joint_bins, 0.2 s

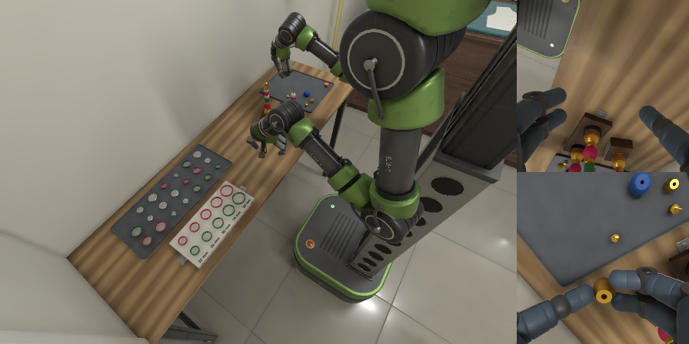R joints -4 7 109 -20 -79 -152, 554 -223 947, 2 0 -100, -90 44 -2, 13, tips 0 -16 129, 12 14 130, -12 14 130. L joints -12 -25 135 -12 -69 -140, 376 144 936, 10 -25 -96, 93 37 0, 71, tips 0 45 145, 12 -43 146, -12 -43 147. Torso joints 683. Base. Camera 29 603 1629, 38 -42 -82, -82 -57 -8

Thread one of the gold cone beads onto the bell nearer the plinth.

110 124 147 124 112 129 23 128 128 128 128 128 128 128 128 128 128 128 128 128 128 128 145 128 128 128 128 128 128 128 128 128 128 128 128 128
